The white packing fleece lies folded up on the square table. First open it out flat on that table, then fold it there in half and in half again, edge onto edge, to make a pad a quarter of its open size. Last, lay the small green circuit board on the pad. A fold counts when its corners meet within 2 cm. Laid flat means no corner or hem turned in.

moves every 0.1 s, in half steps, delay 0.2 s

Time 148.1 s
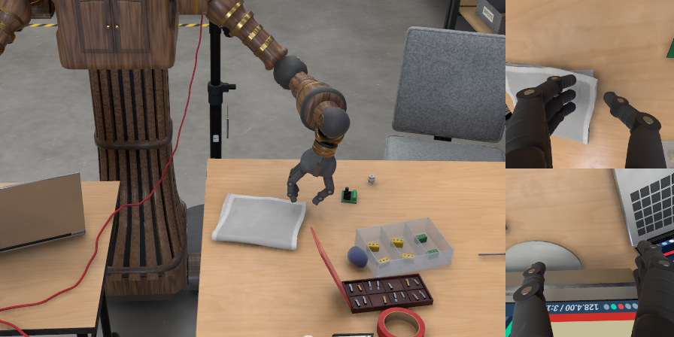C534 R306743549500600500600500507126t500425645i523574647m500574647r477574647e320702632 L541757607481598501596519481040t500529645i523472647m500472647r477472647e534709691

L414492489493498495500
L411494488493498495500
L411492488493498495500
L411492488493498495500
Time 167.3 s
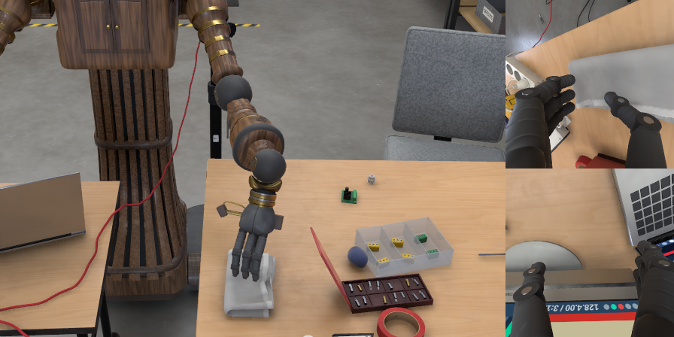C534 R306743549500600500600500507126t500425645i523574647m500574647r477574647e320702632 L507751531486589456523546586047t500533645i523469647m500469646r477469647e494703639

L538478564523474502500
L539480565525474501500
L539482565522474500500
L542486566521472501500
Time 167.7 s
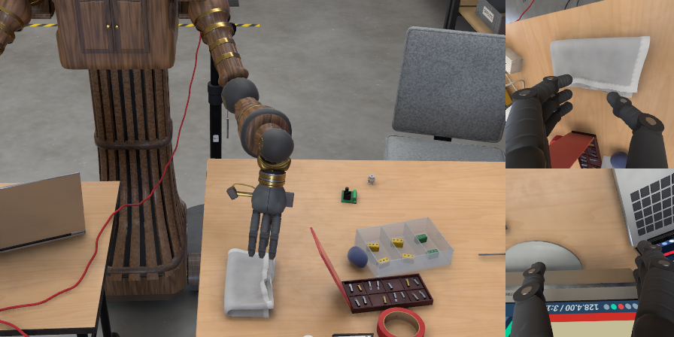C534 R306743549500600500600500507126t500425645i523574647m500574647r477574647e320702632 L516746545493595469505532595050t500534645i523467647m500467646r477467646e499706644

L545490567519470502500
L546496566516468505500
L547502564511468508500
L549506563509466509500
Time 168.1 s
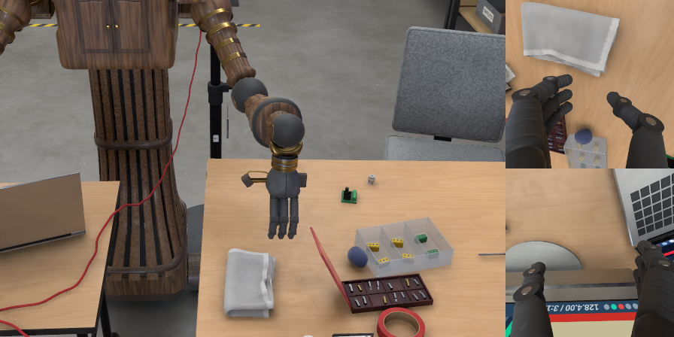C534 R306743549500600500600500507126t500425645i523574647m500574647r477574647e320702632 L525744559497598481482518597050t500534645i523467647m500467646r477467646e506709651

L549508563508466507500
L548508561508468507500
L548508561509468509500
L548508561508466507500
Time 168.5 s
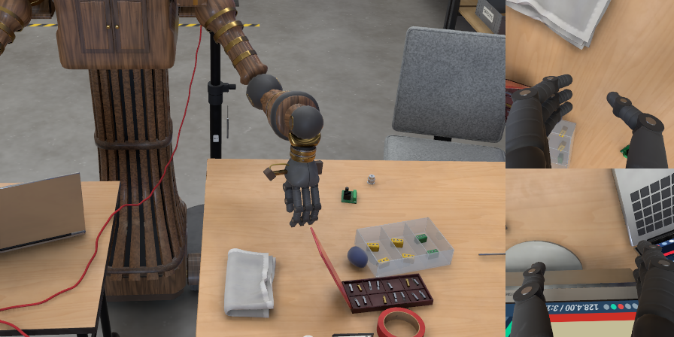C534 R306743549500600500600500507126t500425645i523574647m500574647r477574647e320702632 L536746573495599486458511590050t500534645i523467647m500467646r477467646e516710661

L548508561508466507500
L548508561508466507500
L549508563510466506500
L549508563510468506500
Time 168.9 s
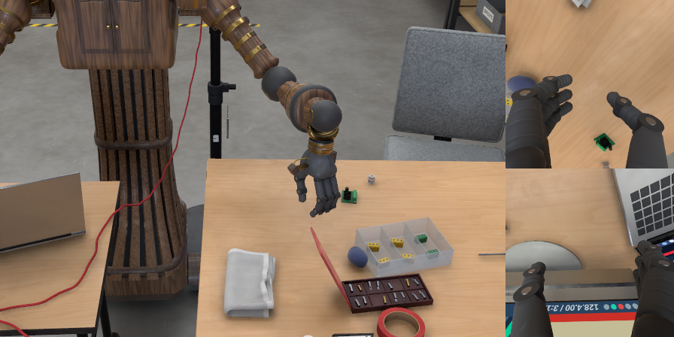C534 R306743549500600500600500507126t500425645i523574647m500574647r477574647e320702632 L547748587493599490435503576050t500534645i523467647m500467646r477467646e527709673

L548506561509468504500
L548508561509466504500
L546508562509466504500
L548508561509466504500
